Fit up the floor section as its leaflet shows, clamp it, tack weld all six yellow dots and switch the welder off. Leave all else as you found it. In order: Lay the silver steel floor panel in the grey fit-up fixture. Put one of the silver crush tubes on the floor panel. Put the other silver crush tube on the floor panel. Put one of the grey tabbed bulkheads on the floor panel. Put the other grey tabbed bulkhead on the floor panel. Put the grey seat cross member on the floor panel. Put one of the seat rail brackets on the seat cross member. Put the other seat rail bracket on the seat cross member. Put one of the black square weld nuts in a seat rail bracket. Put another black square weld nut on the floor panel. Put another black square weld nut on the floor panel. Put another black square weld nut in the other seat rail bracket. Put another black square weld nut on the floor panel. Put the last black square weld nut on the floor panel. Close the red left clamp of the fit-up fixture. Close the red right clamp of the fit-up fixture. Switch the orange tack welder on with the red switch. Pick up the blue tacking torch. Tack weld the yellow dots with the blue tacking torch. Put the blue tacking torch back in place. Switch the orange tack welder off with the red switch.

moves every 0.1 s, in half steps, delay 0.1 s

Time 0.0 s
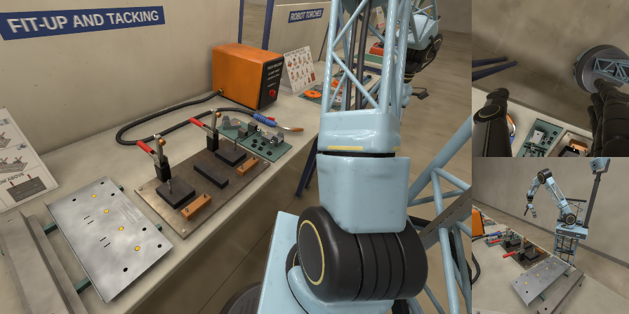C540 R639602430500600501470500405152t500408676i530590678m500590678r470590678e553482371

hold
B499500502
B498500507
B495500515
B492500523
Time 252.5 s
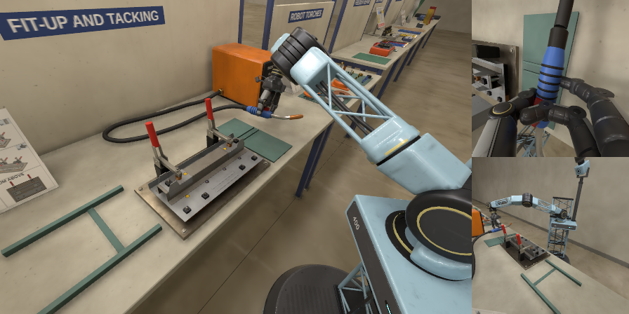C540 R544633504473591468551542575000t500465682i530522678m500471624r470515676e546545414

R551554574533498490500
R545556561529500491500
R532556543522500495500
R519552522514500496500e490530502
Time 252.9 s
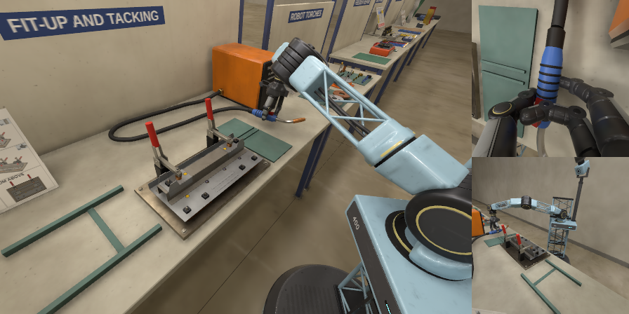C540 R552645516478596484552525582000t500465682i530520678m500471624r470516677e547550417

R509544509e489528500
R502530504e494518501
hold
R502502499
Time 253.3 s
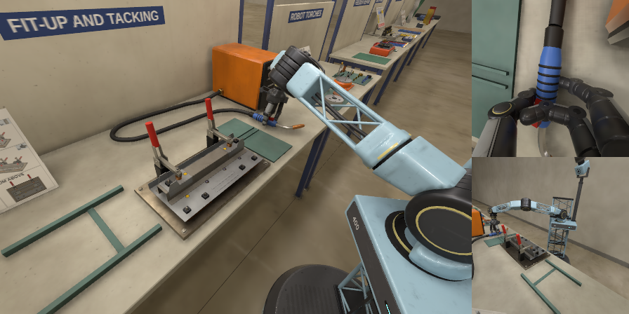C540 R553652518479597487552522583000t500465682i530519677m500471624r470516677e547554417

hold
hold
Rt500483499i500508500m500503498r500507499
Rt500474500i500507499r500506499
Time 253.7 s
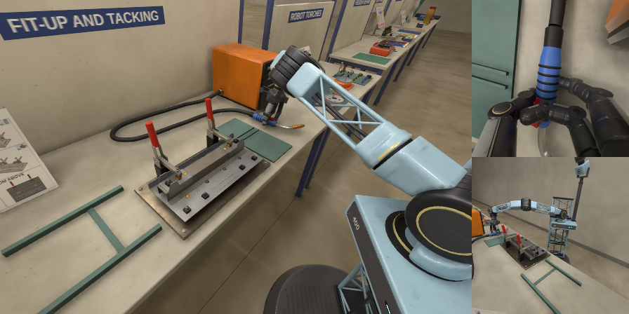C540 R553652518479597487552522583000t500463682i530519677m500471624r470517676e547554417

Ri500506499m500503498r500506499
R499502498500504500500t500475498i500504500m500502497r500509500
Rt500480496i500501501m500501497r500511501
Rt500483495i500500501r500513503
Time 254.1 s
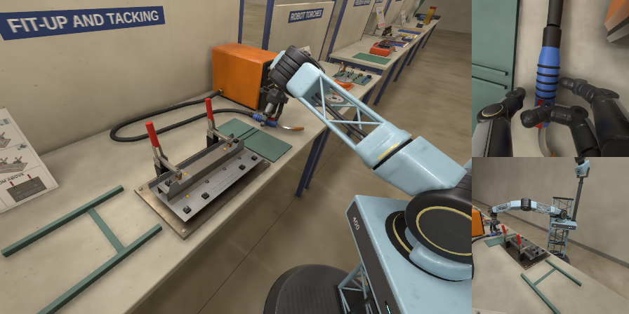C540 R553652518479597487554522581018t500433681i530526677m500475620r470523674e546554417

Rt500488495r500509503
Rt500493497i500499500r500504503
Rr500500503
R498504501500498500500r500497502
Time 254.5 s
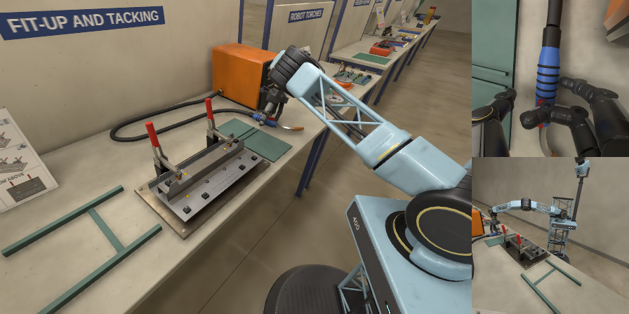C540 R553652518479597488554522581030t500422676i530525677m500475619r470524676e546554417

Rr500496502
Rr500497502
R499504498r500501502
R499498498r500506503
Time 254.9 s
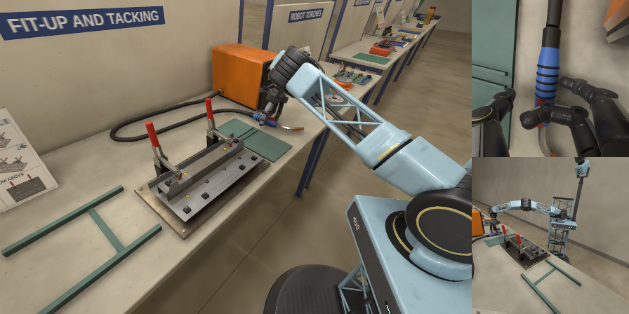C540 R553652518480597487553521582030t500421676i530525677m500475619r470519677e546554417

R499486498r500511502
R499468498
R500450500t500502500r500508500
R500446500t500508500r500499499
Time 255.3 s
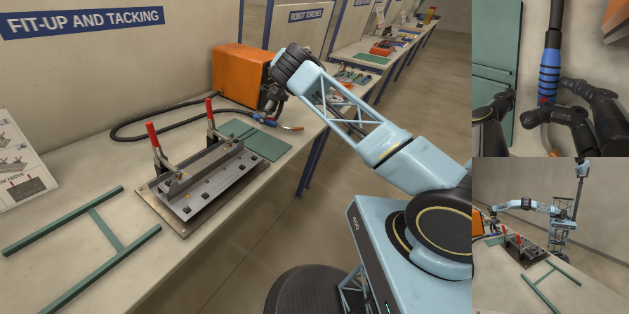C540 R553646518480597487553522582030t500422676i530525677m500475619r470530679e546551416

R500456500t500510500i500499501r500496499
R500472500t500510500r500495500
hold
Rt500505500
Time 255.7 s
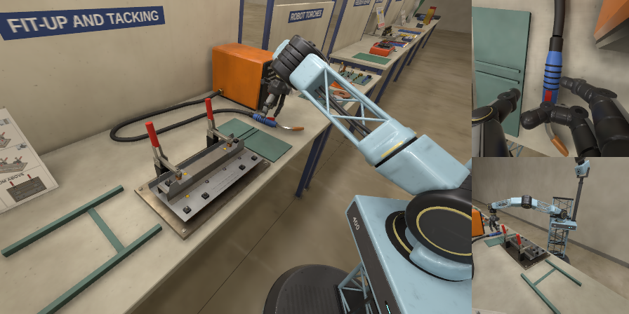C540 R553640518480597487553522582019t500432676i530525678m500475619r470526678e547547416

hold
hold
Ri500496500r500496500
hold
hold
